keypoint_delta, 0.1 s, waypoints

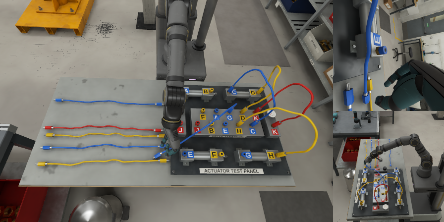R 24 589 131, -42 88 -20, 45 1 -89, 13, tips 13 22 105, 13 57 105, 6 37 62. Base. Camera 1482, 5 89 44, 100 -5 0

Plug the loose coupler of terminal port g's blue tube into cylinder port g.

R492519492497499505499498496t500500500i500500500m500500499 B500500500
